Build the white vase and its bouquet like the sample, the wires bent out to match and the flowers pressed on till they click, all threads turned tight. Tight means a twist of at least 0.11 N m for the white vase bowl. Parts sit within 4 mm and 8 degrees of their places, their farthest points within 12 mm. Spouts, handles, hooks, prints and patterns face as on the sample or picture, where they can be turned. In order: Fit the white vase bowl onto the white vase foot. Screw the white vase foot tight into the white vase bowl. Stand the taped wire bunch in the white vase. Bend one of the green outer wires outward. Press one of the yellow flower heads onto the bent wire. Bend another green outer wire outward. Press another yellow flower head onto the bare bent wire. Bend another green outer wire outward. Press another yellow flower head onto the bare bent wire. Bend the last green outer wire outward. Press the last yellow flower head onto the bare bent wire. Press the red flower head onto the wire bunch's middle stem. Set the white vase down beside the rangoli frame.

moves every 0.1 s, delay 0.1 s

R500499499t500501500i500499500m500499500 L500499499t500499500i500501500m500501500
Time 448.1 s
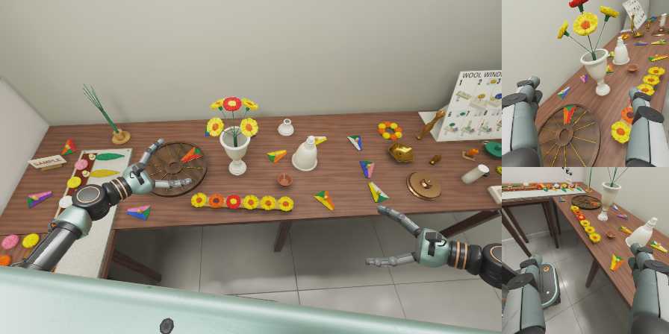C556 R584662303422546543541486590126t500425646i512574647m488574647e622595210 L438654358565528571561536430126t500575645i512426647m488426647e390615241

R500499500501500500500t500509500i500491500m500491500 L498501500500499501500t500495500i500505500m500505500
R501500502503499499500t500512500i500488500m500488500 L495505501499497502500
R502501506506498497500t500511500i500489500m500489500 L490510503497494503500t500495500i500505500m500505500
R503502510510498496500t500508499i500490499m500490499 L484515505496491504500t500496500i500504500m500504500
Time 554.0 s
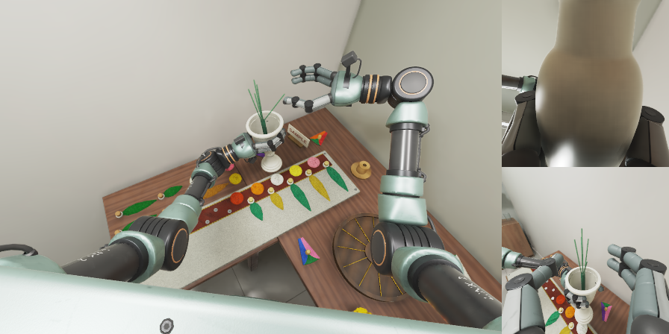C556 R525596370409524532532493595065t500458646i512541647m488541647e569615280 L519637377587467536466511593045t500535644i512475645m488470645e453621286

R519531490505515486500
R521540485504514484500
R523546480501513483500
R524548475499511484500
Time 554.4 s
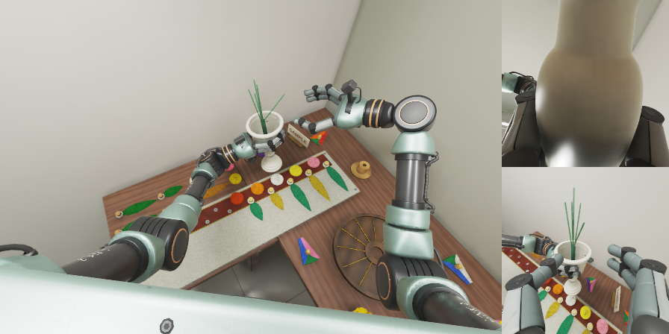C556 R534611367424539552547479586065t500458646i512541647m488541647e571623268 L519637377587467536466511593045t500535644i512475645m488470645e453621286

R524549470497509484500
R524547467495506485500
R524545464493505485500
R523542462492504485500
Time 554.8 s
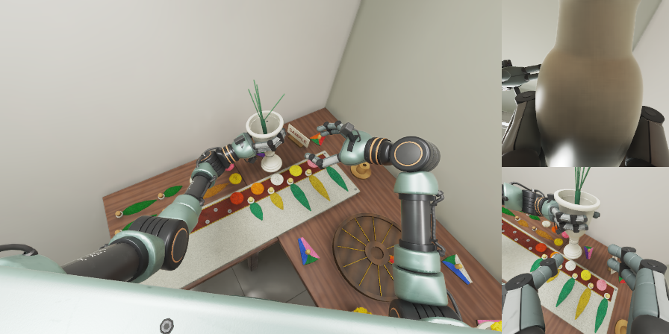C556 R545632354442558557551472581065t500458646i512541647m488541647e574629249 L519637377587467536466511593045t500535644i512475645m488470645e453621286

R522542458492503486500
R521538457491502487500
R522537454490501486500
R521535453490500487500
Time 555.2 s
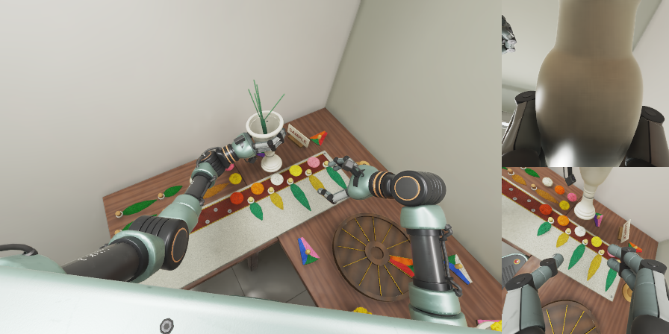C556 R555650337458575551549472582065t500458646i512541647m488541647e579629232 L519637378587467536466511593045t500535644i512475645m488470645e453620287

R519532454490500488500
R517527457490500489500
R514521464492499491500
R510515473494499493500
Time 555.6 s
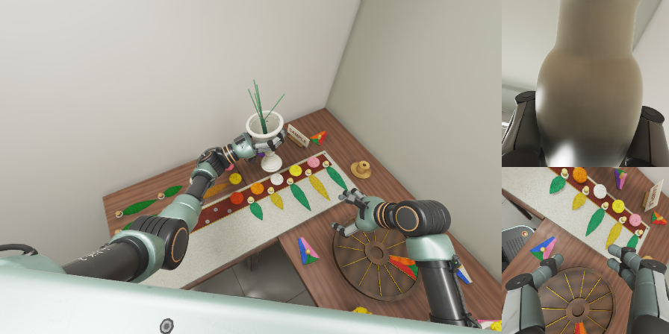C556 R563663318471587539545476586065t500458646i512541647m488541647e583626218 L519637378587467536466511593045t500535644i512475645m488470645e453620287

R507510481496500495500
R504504489497500497500
hold
R499499499500500500500
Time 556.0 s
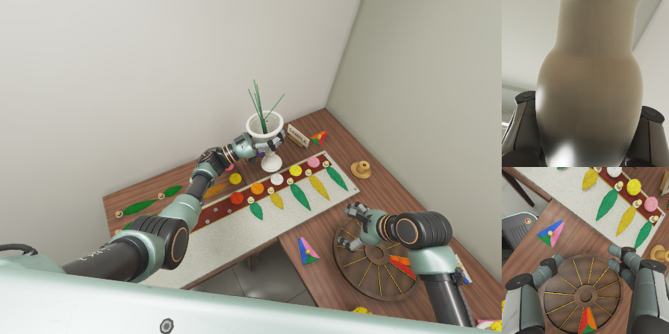C556 R567667311477591534542478588065t500458646i512541647m488541647e585624212 L519637378587467536466511593045t500535644i512475645m488470645e453620287

hold
hold
B498501496
B493503486
B485507472
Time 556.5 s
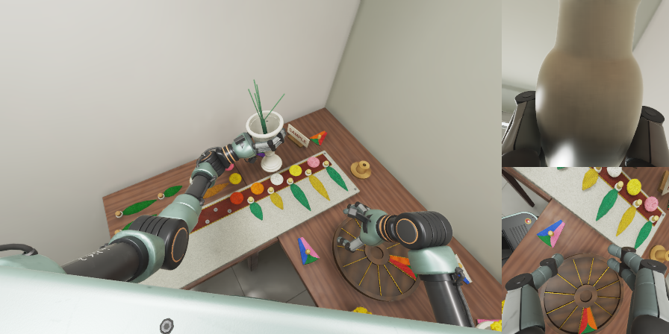C556 R566667311477591534543478588065t500458646i512541647m488541647e585624212 L519637378587467536466511593045t500535644i512475645m488470645e453620287

B477510457
B471514445
B467516436
B464518430
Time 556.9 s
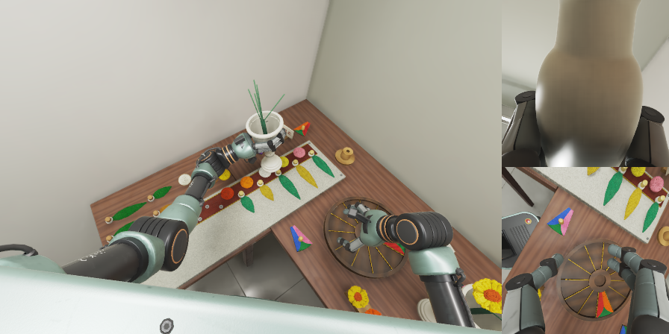C557 R566667310477591534543478588065t500458646i512541647m488541647e585624210 L519637377587467536466511593045t500535644i512475645m488470645e452621285

B462519426
B463519426
B464518428
B466517432
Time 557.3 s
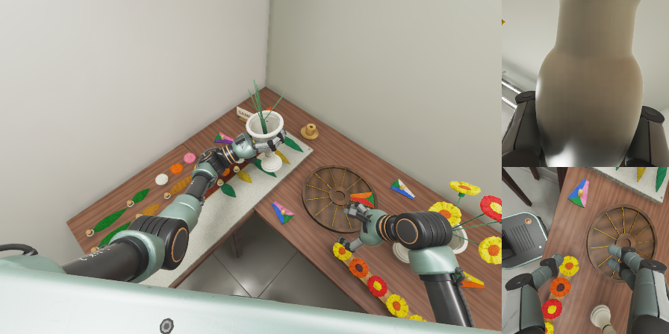C556 R566667311477591535543478588065t500458646i512541647m488541647e585624213 L519637378587467536466511593045t500535644i512475645m488470645e453620287

B469516439
B475512451
B481509463
B489505477
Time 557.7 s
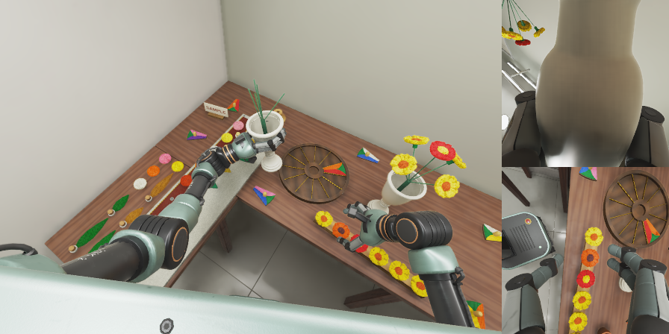C556 R566667312477591535543477588065t500458646i512541647m488541647e585624213 L519637378587466536466511593045t500535644i512475645m488470645e453620288

hold
hold
hold
hold
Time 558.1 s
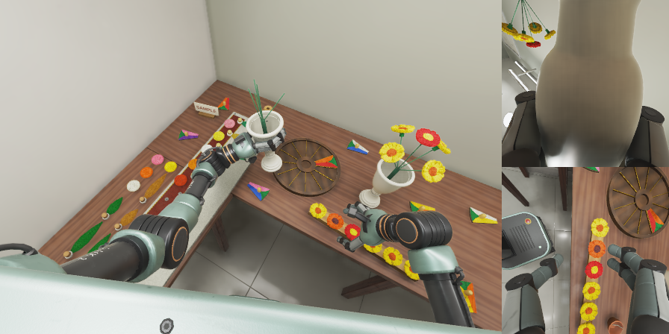C556 R567667312477591535543478588065t500458646i512541647m488541647e585624213 L519637378587467536466511593045t500535644i512475645m488470645e453620288

hold
hold
hold
hold
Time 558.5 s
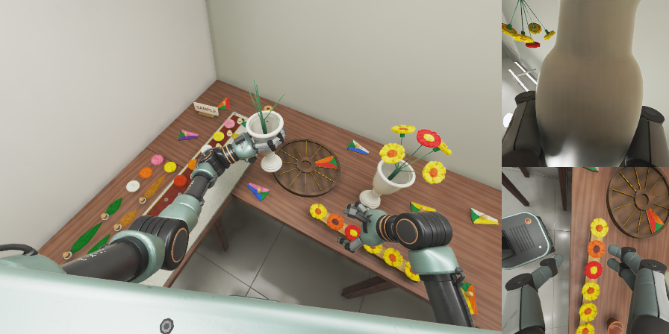C556 R566667311477591535543478588065t500458646i512541647m488541647e585624212 L519637378587467536466511593045t500535644i512475645m488470645e453621287

R500500500
hold
hold
hold
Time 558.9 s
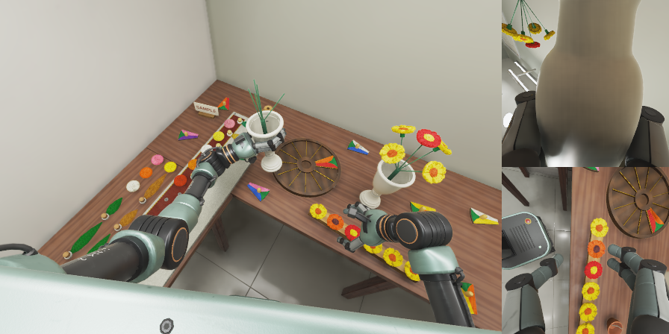C556 R566668311477591535543478588065t500458646i512541647m488541647e585624212 L519637378587467536466511593045t500535644i512475645m488470645e453620287

R501502502499501499500 L497499500500499501500
R503506507498503499500 L493501504500497502500
R503511514496505498500 L488504509501495504500
R502516521494507497500 L483505513501493505500
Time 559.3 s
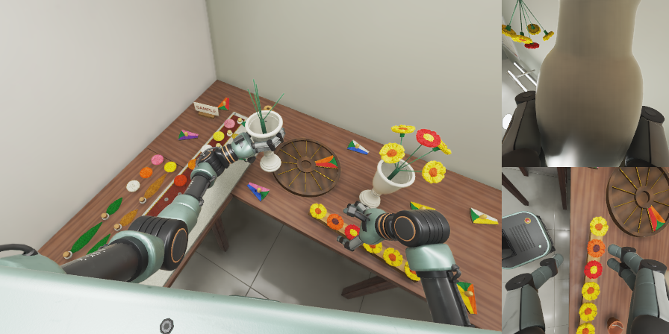C556 R567669313478592534544479587065t500458646i512541647m488541647e583625214 L518637379587468538464511593045t500535644i512475645m488470645e452621287

R498521529491509497500 L478506517501491506500
R493524534488510497500 L475508519501490508500
R487524533488508497500 L477507517501491507500
R482523530488506497500 L480506513502492506500
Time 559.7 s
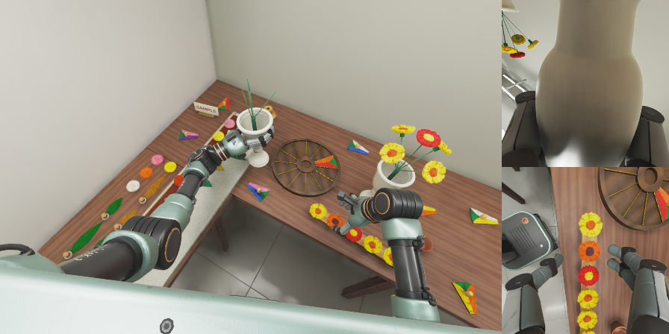C556 R567678324485596524554488583065t500458646i512541647m488541647e569631231 L509641386584475547452505588045t500535644i512475645m488470645e448621287

R482520522490504498500 L486503509501494504500
R484516516493502499500 L492501504500497503500
R491512508497501499500 L497499501500498502500
R496508503499501499500 L499498499
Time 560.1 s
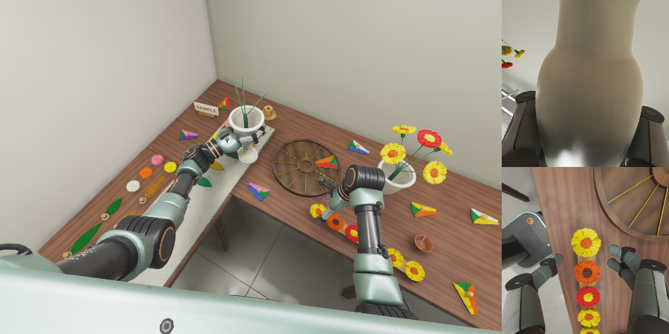C556 R560687334488599510559499581065t500458646i512541647m488541647e558630249 L503643390581479554445501583045t500535644i512475645m488470645e446621287

hold
R500500499500500500500
hold
hold
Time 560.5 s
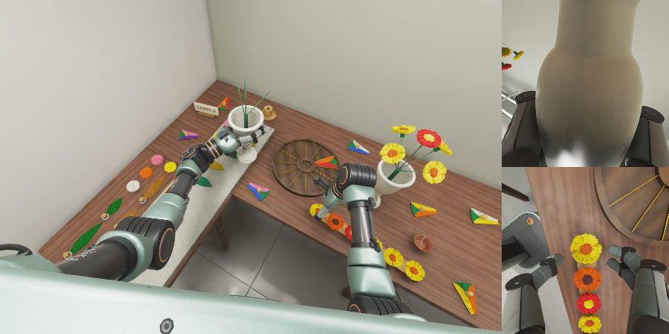C556 R559690335489599508559500581065t500458646i512541647m488541647e557630251 L503643391581480555444500583045t500535644i512475645m488470645e446621287

R500499499
hold
R500499499
hold
R501499500
hold
R500499499
hold
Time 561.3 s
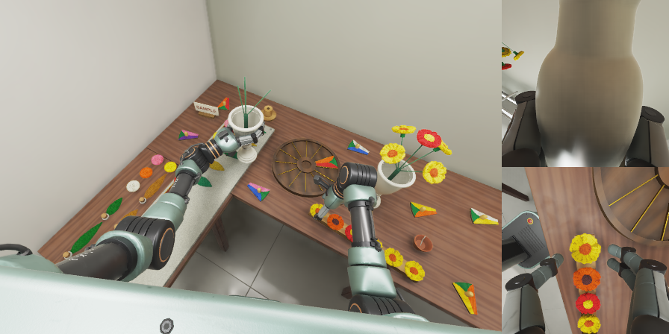C556 R559690336489599508559500581065t500458646i512541647m488541647e557630251 L503643391581480555444500583045t500535644i512475645m488470645e446621287

R499501499
R499504499
R499510500
R498516500
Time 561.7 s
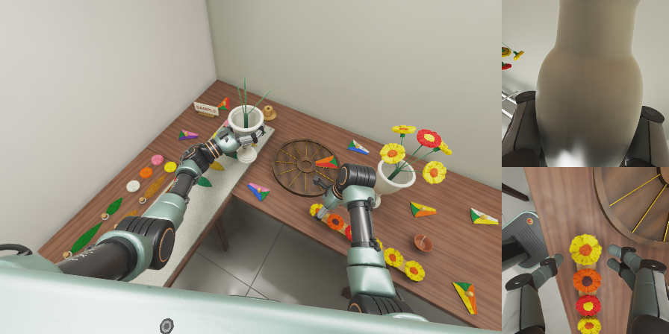C556 R559691336489599508559500581065t500458646i512541647m488541647e557630251 L503643391581480555444500583045t500535644i512475645m488470645e446621287

R498517500
R499512500
R499507499
hold
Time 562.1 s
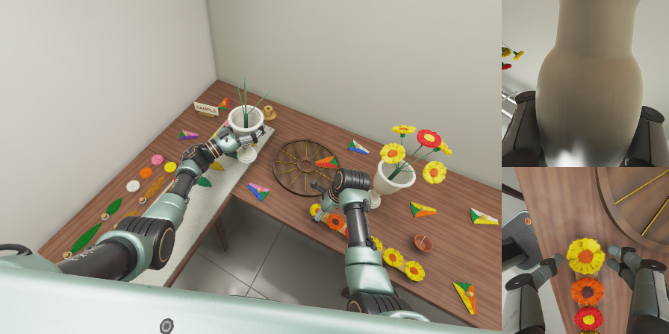C556 R558698336489599508559500581065t500458646i512541647m488541647e557630252 L503643391581480555444500583045t500535644i512475645m488470645e446621287

hold
hold
Rt500504500i500496500m500496500 Lt500471492i500514497m500526493
Rt500505500i500495500m500495500 Lt500469491i500516496m500528492
Rt500505500i500495500m500495500 Lt500468490i500517496
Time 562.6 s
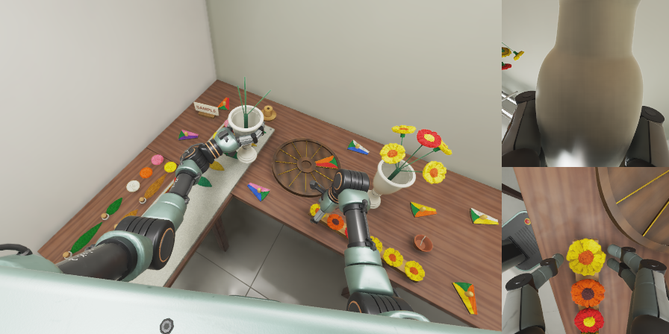C556 R558698336489599508559500581063t500460646i512539647m488540647e556630252 L503643391581480555444500583045t500535644i512476645m488470645e446621287

Rt500505500i500495500m500495500 Li500516496
Rt500505500i500495500m500495500
Rt500505500i500495500m500495500
Rt500505500i500495500m500495500
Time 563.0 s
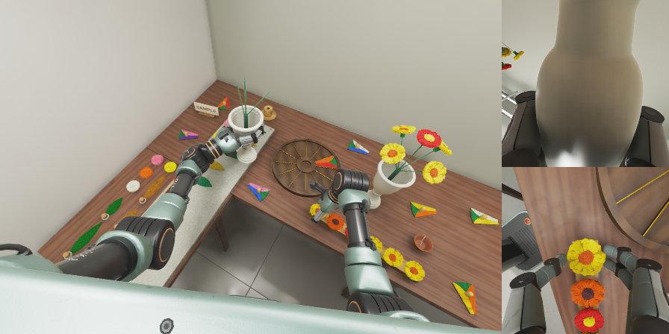C556 R558698336489599508559500581051t500465646i512534647m488534647e556630252 L503643391581480555444500583044t500534643i512477644m488470645e446621287

Rt500501500i500499500m500499500
Rt500514496i500490498m500490498
Rt500528491i500480495m500480495
Rt500536485i500472491m500472491
R500497499
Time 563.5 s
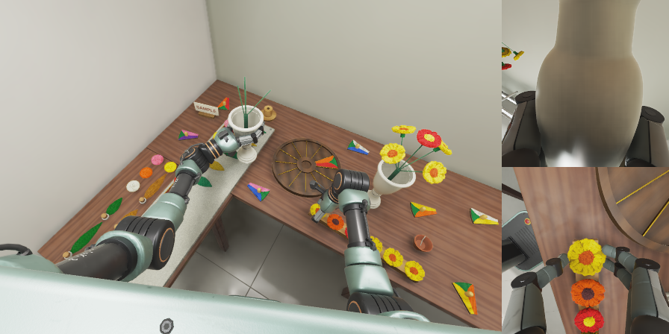C556 R558698336489599508559500581047t500468645i512532646m488533646e556630252 L503643391581480555444500583044t500534643i512477644m488470645e446621287

R500494499t500534486i500471491m500471491
R500490499
R500486499
R499481500500500501500
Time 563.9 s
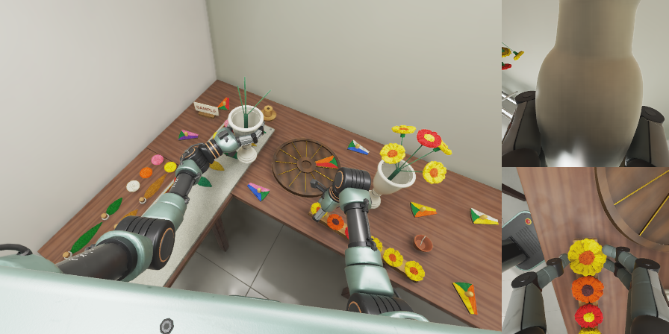C556 R558695336489599508559500581046t500469645i512532646m488533646e556630252 L503643391581480555444500583044t500534643i512477644m488470645e446621287

R497477502
R492474507501499503500
R486471512502498505500
R480468518502497508500 L500498499500501500500
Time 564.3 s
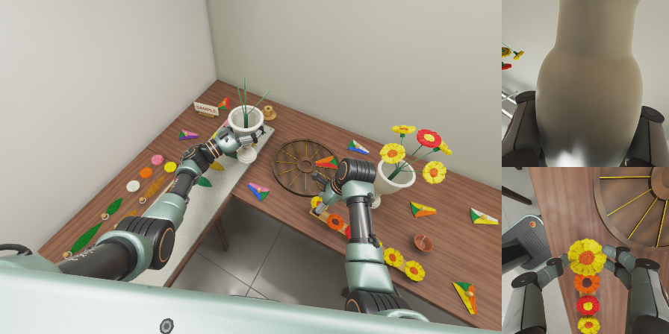C556 R556686338486599509558501581046t500469645i512532646m488533646e556630253 L503643391581480555444500583044t500534643i512477644m488470645e446621287

R474465524503496510500 Li500514497m500529491
R470460530504495512500
R468458532504494513500 L500499498
R470456532503494513500
